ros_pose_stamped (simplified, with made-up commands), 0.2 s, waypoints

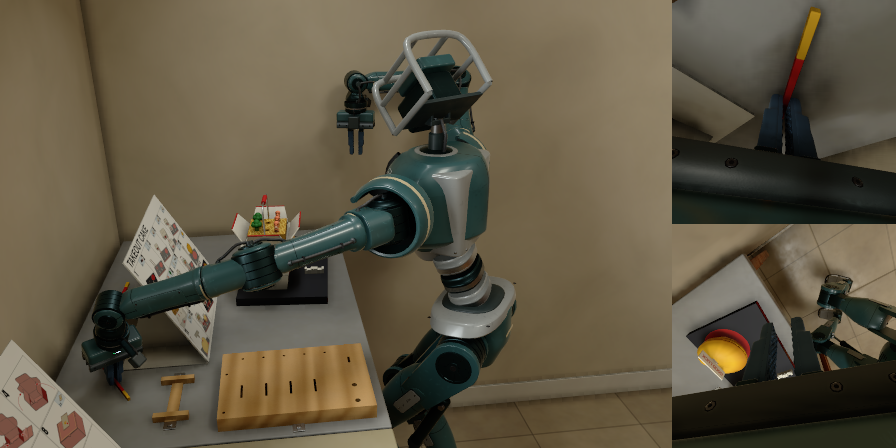R 397 -297 292, 0 1 -100, -95 -30 0, 16. L 508 630 15, 30 -13 -95, 38 92 -1, 5. Base. Camera -480 1391 836, 45 -80 -38, -87 -48 -2
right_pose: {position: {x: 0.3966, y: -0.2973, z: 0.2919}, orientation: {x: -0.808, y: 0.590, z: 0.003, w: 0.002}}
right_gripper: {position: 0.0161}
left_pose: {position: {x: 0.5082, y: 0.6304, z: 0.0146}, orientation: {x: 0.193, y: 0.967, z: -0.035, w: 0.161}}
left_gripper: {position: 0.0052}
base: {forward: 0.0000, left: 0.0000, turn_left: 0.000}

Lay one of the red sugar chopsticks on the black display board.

right_pose: {position: {x: 0.3967, y: -0.2971, z: 0.2919}, orientation: {x: -0.808, y: 0.590, z: 0.003, w: 0.002}}
left_pose: {position: {x: 0.5082, y: 0.6304, z: 0.0186}, orientation: {x: 0.193, y: 0.967, z: -0.036, w: 0.160}}
left_gripper: {position: 0.0050}
